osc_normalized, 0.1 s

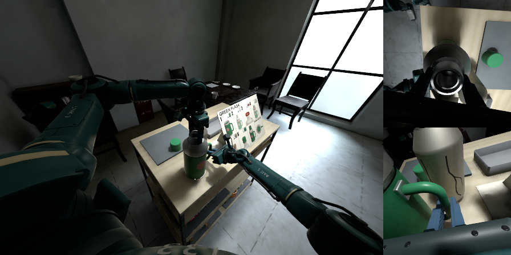R 564 236 947, 26 83 -49, 95 -30 -1, 13. L 469 267 1099, 0 0 -100, 46 89 0, 57. Base. Head 33 35. Camera 103 48 1447, 69 45 -58, 55 -84 0

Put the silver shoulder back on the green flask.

[0.000, 0.000, 0.000, 0.000, 0.000, 0.000, 0.99, 0.000, 0.000, 0.003, 0.000, 0.000, -0.010, 0.14, 0.000, 0.000, 0.000, 0.000, 0.000]
